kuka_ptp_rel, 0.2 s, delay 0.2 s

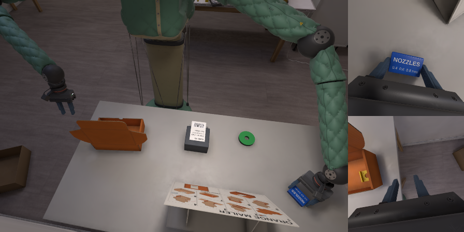R joints 72 75 -105 128 -134 57 -119, 580 -373 145, 34 3 -94, 11 -99 0, 40. L joints 68 61 -106 51 126 -49 -74, 789 784 15, 21 -23 -95, -75 -66 0, 79. Torso joints 875. Base. Camera 1080 283 959, -56 -11 -82, -16 99 -3

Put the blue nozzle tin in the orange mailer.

R: PTP_REL {A1 -0.04, A2 -0.02, A3 -0.02, A4 -0.05, A5 -0.04, A6 -0.06, A7 0.01}
L: PTP_REL {A1 1.91, A2 0.84, A3 -1.70, A4 1.62, A5 -0.10, A6 0.03, A7 0.89}
L: GRIP(75.9)
